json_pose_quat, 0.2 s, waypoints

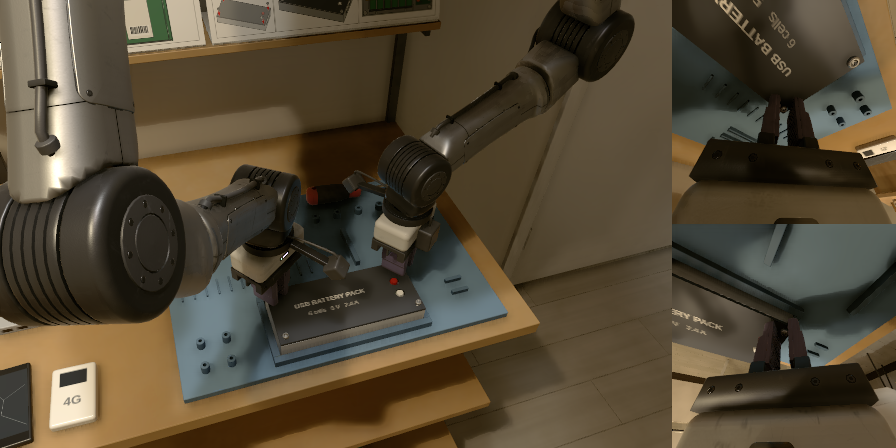R 3 -82 63, 1 0 -100, 63 -77 0, 13. L 2 117 63, 0 0 -100, -61 79 0, 13. Base. Camera -503 213 688, 67 -25 -69, -31 -95 4
{"right": {"position": [0.003, -0.082, 0.063], "rotation": [0.001, 0.942, 0.336, 0.003], "gripper": 0.013}, "left": {"position": [0.002, 0.117, 0.063], "rotation": [0.001, 0.322, -0.947, 0.002], "gripper": 0.013}, "base": [0.000, 0.000, 0.000]}

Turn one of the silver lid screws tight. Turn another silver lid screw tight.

{"right": {"position": [0.004, -0.081, 0.063], "rotation": [0.001, 0.853, 0.522, -0.001], "gripper": 0.000}, "left": {"position": [0.002, 0.116, 0.062], "rotation": [-0.002, 0.508, -0.862, 0.002], "gripper": 0.000}, "base": [-0.001, -0.001, 0.000]}
